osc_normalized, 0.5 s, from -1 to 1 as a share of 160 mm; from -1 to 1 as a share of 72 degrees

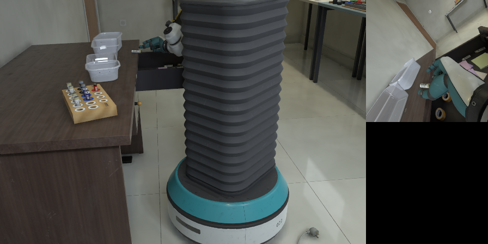R 15 -502 774, 55 -81 -19, -82 -57 5, 37, tips 15 11 124, 15 82 126, 6 43 74, -10 40 66, -21 39 60. Base. Camera 1106 797 1141, -65 -63 -42, -68 73 -3

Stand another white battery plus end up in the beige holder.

[-0.007, 0.035, -0.016, 0.031, -0.029, -0.034, 0.23, 0.000, 0.000, 0.000, 0.000, 0.000, 0.000, 0.000, 0.000, 0.000, 0.000, 0.000, 0.000, 0.000, 0.000, 0.000, 0.000, 0.000, 0.000]
